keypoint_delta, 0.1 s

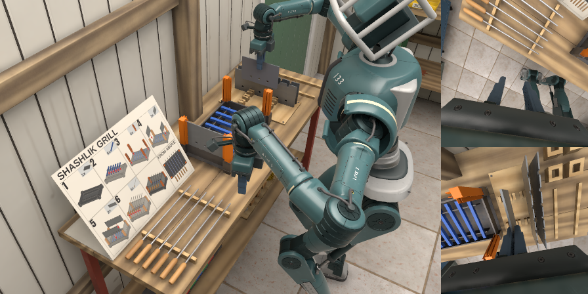R 157 850 1423, 0 100 0, 51 0 86, 3. L 67 818 775, 0 100 0, 26 0 97, 37. Base. Camera 1041, 0 67 75, 100 0 0

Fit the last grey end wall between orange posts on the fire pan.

R483458475502501504498501497 L500500500 B500500500
